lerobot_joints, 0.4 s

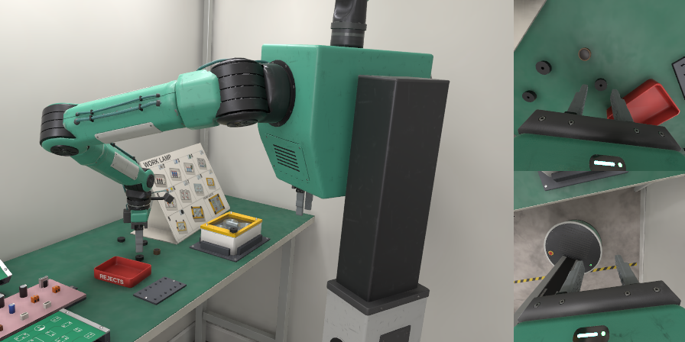R joints 66 45 -99 135 -120 85 63, 345 -150 180, 0 0 -100, 50 -87 0, 56. L joints 69 47 -105 90 74 -60 -57, 559 303 50, 0 -1 -100, -96 27 0, 42. Torso joints 799. Base. Camera -737 696 635, 83 -51 -24, -51 -86 6
{"right_j1.pos": 66.0, "right_j2.pos": 44.7, "right_j3.pos": -98.6, "right_j4.pos": 134.7, "right_j5.pos": -120.3, "right_j6.pos": 84.7, "right_j7.pos": 62.8, "right_grip.pos": 51, "left_j1.pos": 68.9, "left_j2.pos": 47.3, "left_j3.pos": -105.3, "left_j4.pos": 90.1, "left_j5.pos": 73.6, "left_j6.pos": -59.5, "left_j7.pos": -56.6, "left_grip.pos": 38, "t1.pos": 798.8, "forward.pos": 0.0, "left.pos": 0.0, "turn_left.pos": 0.0}

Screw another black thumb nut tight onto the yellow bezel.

{"right_j1.pos": 66.0, "right_j2.pos": 44.7, "right_j3.pos": -98.6, "right_j4.pos": 134.7, "right_j5.pos": -120.3, "right_j6.pos": 84.7, "right_j7.pos": 62.8, "right_grip.pos": 51, "left_j1.pos": 65.8, "left_j2.pos": 45.6, "left_j3.pos": -105.7, "left_j4.pos": 87.1, "left_j5.pos": 71.4, "left_j6.pos": -56.9, "left_j7.pos": -55.7, "left_grip.pos": 38, "t1.pos": 798.8, "forward.pos": 0.0, "left.pos": 0.0, "turn_left.pos": 0.0}
